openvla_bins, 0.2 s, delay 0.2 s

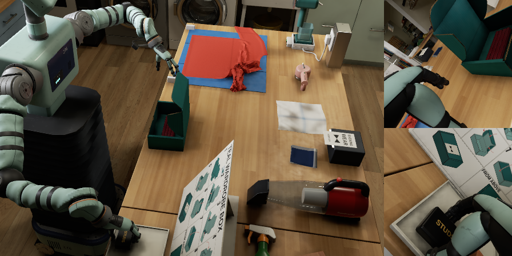R -206 333 1183, -2 74 67, 100 7 -4, 53, tips 12 4 104, 18 70 106, 4 69 105. L -109 -242 1657, 9 79 60, -79 -31 53, 81, tips 13 10 103, 18 -85 105, 3 -89 105. Base. Camera 1966, 2 -74 -67

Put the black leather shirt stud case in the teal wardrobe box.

128 128 128 128 128 128 96 129 129 128 128 125 128 128 126 128 128 128 128 128 128 128 255 128 128 128 128 128 128 128 128 128 128 128 128
